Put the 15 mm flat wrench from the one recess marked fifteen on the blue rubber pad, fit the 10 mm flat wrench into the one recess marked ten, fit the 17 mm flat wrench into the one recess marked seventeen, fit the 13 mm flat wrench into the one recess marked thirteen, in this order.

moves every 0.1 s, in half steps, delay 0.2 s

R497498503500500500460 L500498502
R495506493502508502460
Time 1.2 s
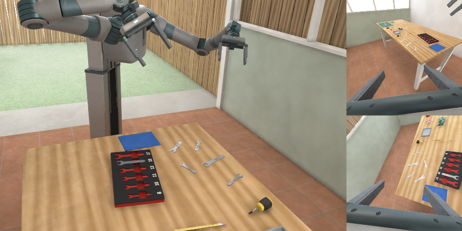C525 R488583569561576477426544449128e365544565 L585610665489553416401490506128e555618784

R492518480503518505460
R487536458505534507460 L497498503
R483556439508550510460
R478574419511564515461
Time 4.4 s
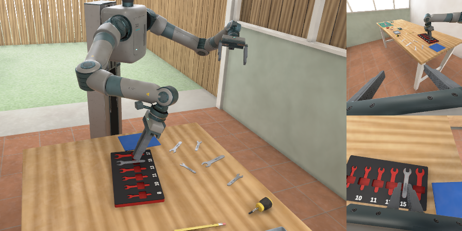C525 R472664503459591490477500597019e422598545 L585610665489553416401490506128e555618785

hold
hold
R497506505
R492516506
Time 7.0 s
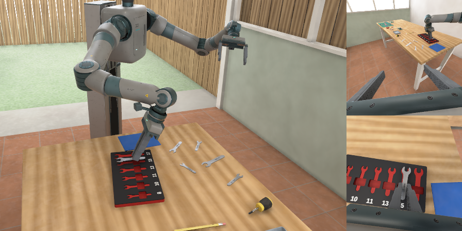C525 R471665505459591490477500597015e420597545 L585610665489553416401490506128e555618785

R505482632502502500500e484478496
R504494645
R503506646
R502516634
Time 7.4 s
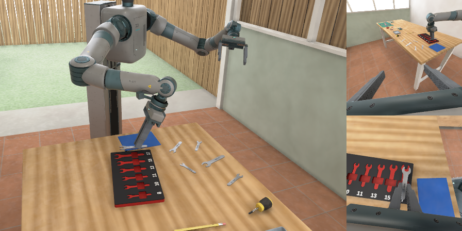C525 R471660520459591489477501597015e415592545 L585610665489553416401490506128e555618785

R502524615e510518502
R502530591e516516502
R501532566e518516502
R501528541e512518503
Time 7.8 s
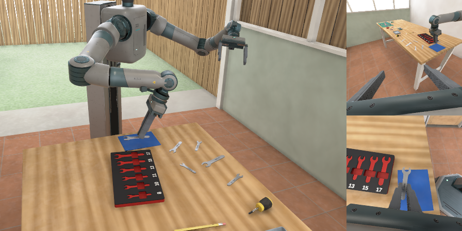C525 R472662542459591490477501597015e415593545 L585610665489553416401490506128e555618785

R501522523
R500512510
hold
hold
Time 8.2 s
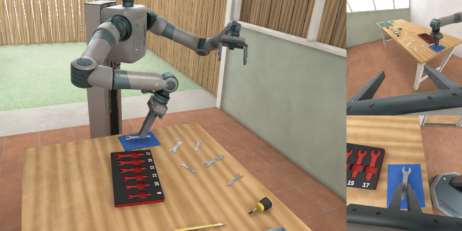C525 R472667550459591491478500597015e416595545 L585610665489553416401490506128e555618785

hold
R500502502
R500506502
R500510502
R498510502
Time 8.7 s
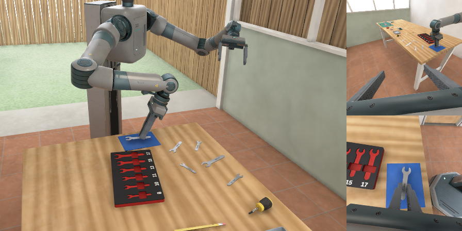C525 R473668550459591491478500598015e416596545 L585610665489553416401490506128e555618785

R497510503
R497510503
hold
R500502502
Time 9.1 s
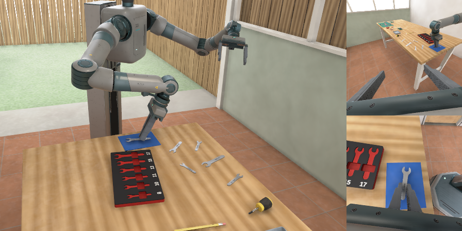C525 R472670550459591491478500598015e417597545 L585610665489553416401490506128e555618785

hold
hold
R500500502500500500510
hold
hold
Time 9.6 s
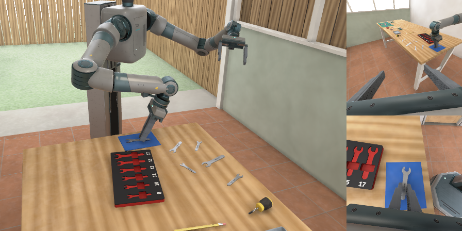C525 R472671550459591491478500598015e417597546 L585610665489553416401490506128e555618785

hold
R500494502
R500486502
R504472501500506498500
R515458499500516498500
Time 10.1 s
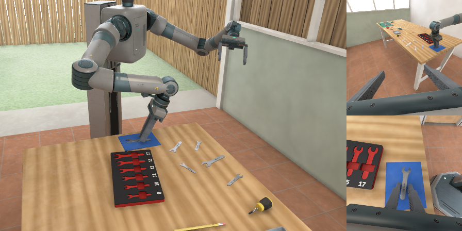C525 R473671550459591491478500598025e417597546 L585610665489553416401490506128e555618785

R533450497500536498500e530492497
R556448496501558496500e550490495
R580450492499580494500e565486494
R598454492499596494500e573486496
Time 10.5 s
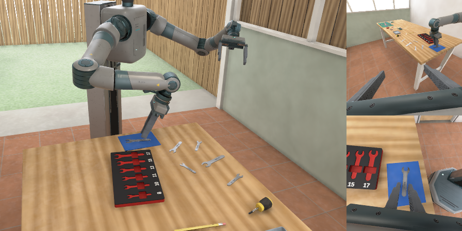C525 R476665550459591496489500599025e418596545 L585610665489553416401490506128e555618785

R609458488497608493500e576492499
R616464488495614493500
R620468486494616492500
R622472487493616494500
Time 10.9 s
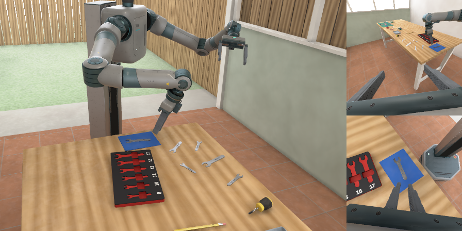C525 R491658548465592516541500591025e428594544 L585610665489553416401490506128e555618785

R624476485493616494500
R625480483493616496500
R619482482493610496500
R608484484492600498500
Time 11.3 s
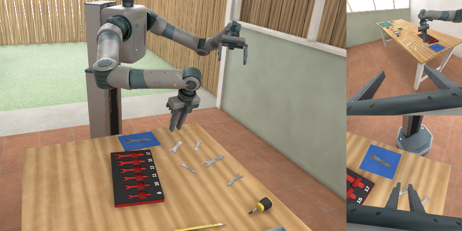C525 R511654545483594530588500548025e439595546 L585610665489553416401490506128e555618785

R592486484492584498500
R573490488494568499500
R553492492494550499500
R534494494497534497500
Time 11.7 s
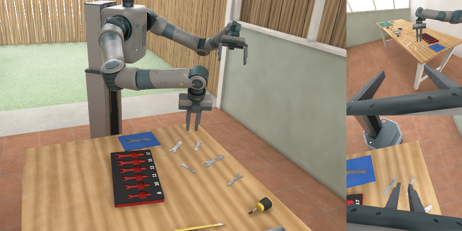C525 R528652542500595531600501496025e446597547 L585610665489553416401490506128e555618785

R519494498496520499500
R508496500
hold
hold
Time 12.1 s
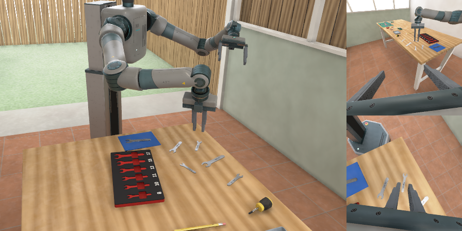C525 R534652541506596529597500477025e449597548 L585610665489553416401490506128e555618785

hold
R500502502 L500502502
R500514502e506512501 L500516502e501516496
R500534502e506532501 L500534502e501536496
R497552503e504550501 L497554503e498554498
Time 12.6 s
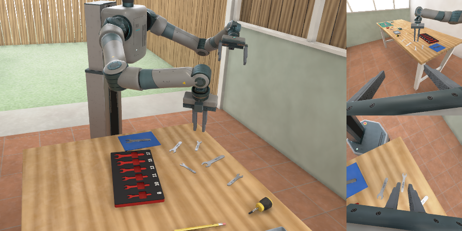C525 R534652541507596528597500476025e449597548 L585610665489553416401490506128e555618785

R500564502e503562503 L500564502e496564499
R498564502e505562503 L498564502e497562497
R500558502e505558503 L497558503e498558498
R499548504e506554501 L497550503e501554496
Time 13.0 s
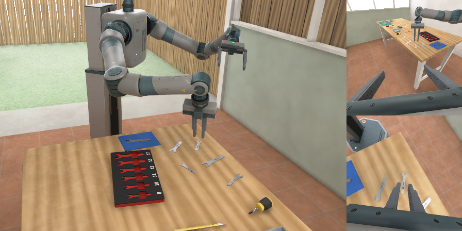C525 R534660541507596528597500476025e449604548 L585619665489553416401490506128e555625785

R499534504e506548499 L499536504e505546495
Le505528495
hold
hold
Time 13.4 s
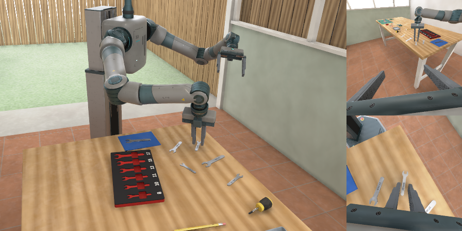C525 R535669541507596528597500476025e449612548 L585627665489553416401490506128e554634785

hold
R498500502
hold
hold
R497502503
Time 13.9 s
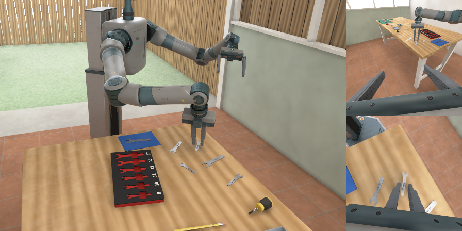C525 R534669541507596528597500476025e449614548 L585627665489553416401490506128e555635785

R495508503500502498500 L498498502
R495512503
R495514503
R496512501
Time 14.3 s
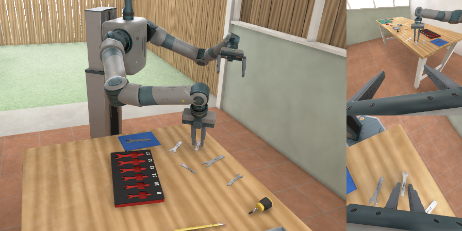C525 R534670541507596528597500476025e449614548 L585627665489553416401490506128e555635785

R498510502
R498508502
R500504502500500500476
hold
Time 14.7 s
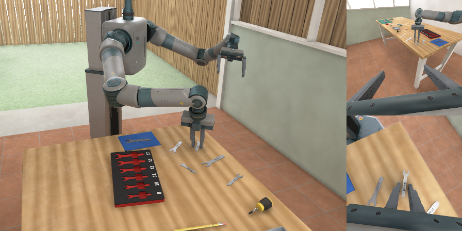C525 R534672541508596529597500475025e447615548 L585627665489553416401490506128e555635785

hold
hold
R499502504
R499496504
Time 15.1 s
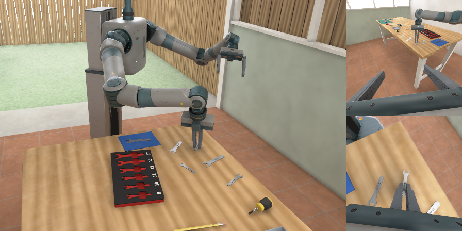C525 R534672541507595529597500475010e448615548 L585627665489553416401490506128e555635784

R497486503
R491472494500492500500
R480456481500480500500
R461450456500462500500
R443450434500442502500
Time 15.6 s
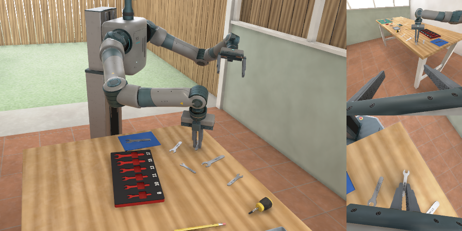C525 R534671541507596529597500476010e448615548 L585628665489553416401490506128e555635785

R424458409500424502500
R412464394499410504500
R404472384497402503500
R401476379497398503500
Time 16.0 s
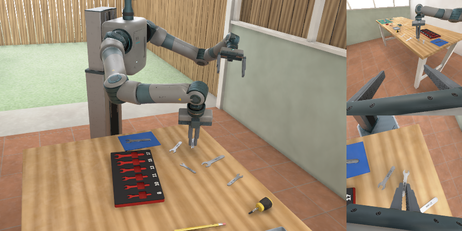C525 R526664532499595530600500503010e450610547 L585627665489553416401490506128e555635785

R399482376495398503500
R400486374495396503500
R400492372495396503500
R400496370495396503500
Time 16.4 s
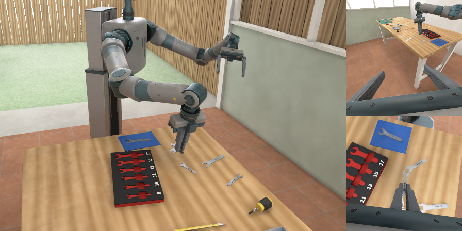C525 R511660512484595525584500554010e455604547 L585627665489553416401490506128e555635785

R403502369493396503500
R403506369493396503500
R411512377494404501500
R421516389494414501500
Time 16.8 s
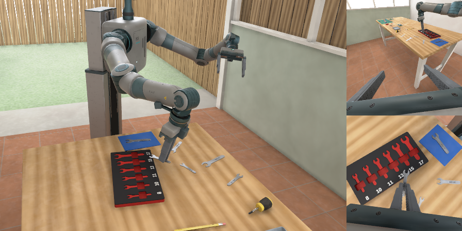C525 R496660492473596511542501591010e456599547 L585627665489553416401490506128e555635785

R440522412494430501500
R454526434496446501500
R469526458496464501500
R483522478
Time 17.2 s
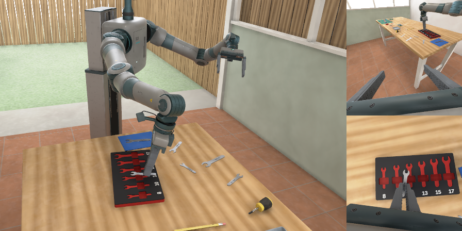C525 R483663473472596495494503600010e452599546 L585627665489553416401490506128e555635785

R492514490498490500500
hold
hold
hold
